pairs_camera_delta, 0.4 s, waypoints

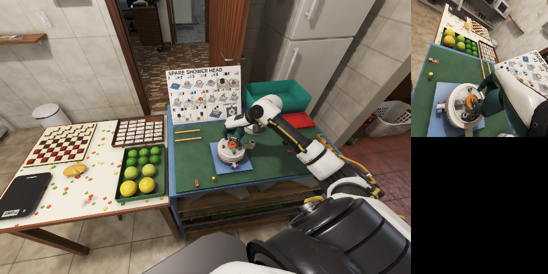R 113 9 744, -2 68 73, -94 -27 23, 15, tips 15 26 124, 15 68 126, 6 43 71, -10 41 64, -22 40 57. Base. Camera 701, 0 -68 -74

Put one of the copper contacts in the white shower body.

position x=-77 y=+54 z=-60 rotation rx=+0.1 ry=-8.9 rz=-10.1 grip=-1 thumb thumb_x=+0 thumb_y=+0 thumb_z=+0 index index_x=+0 index_y=+0 index_z=+0 middle middle_x=+0 middle_y=+0 middle_z=+3 ring ring_x=+0 ring_y=+0 ring_z=+2 little little_x=+0 little_y=+0 little_z=+1 | base forward=+0 left=+0 turn_left=+0.0
